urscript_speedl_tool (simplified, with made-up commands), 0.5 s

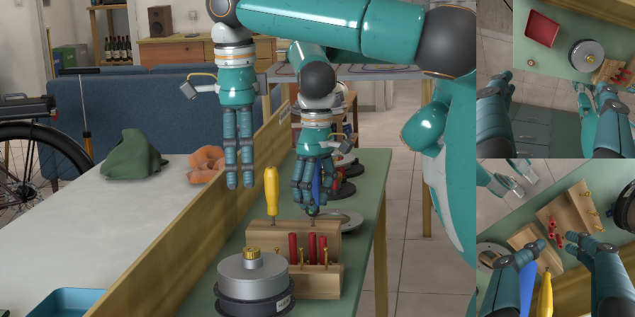R 118 481 1426, -6 100 -5, -66 -7 -75, 30, tips 0 -24 146, 12 23 146, -12 23 146. L -13 306 1098, 0 100 0, 7 0 100, 126, tips 0 75 145, 12 -74 147, -12 -74 147. Base. Camera 637, -2 26 96, 100 7 0

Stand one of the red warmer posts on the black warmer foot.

right: speedl(in_tool([0.002, -0.003, 0.070, 0.00, 0.00, 0.00]), a=5)
right: rq_move(195)
right: set_thumb([0.000, 0.000, 0.000])
right: set_index([0.000, 0.000, 0.000])
right: set_middle([0.000, 0.000, 0.000])
left: speedl(in_tool([0.000, 0.000, 0.000, 0.00, 0.00, 0.00]), a=5)
left: rq_move(0)
left: set_thumb([0.000, 0.000, 0.000])
left: set_index([0.000, 0.000, 0.000])
left: set_middle([0.000, 0.000, 0.000])
set_base([0.000, 0.000, 0.000])
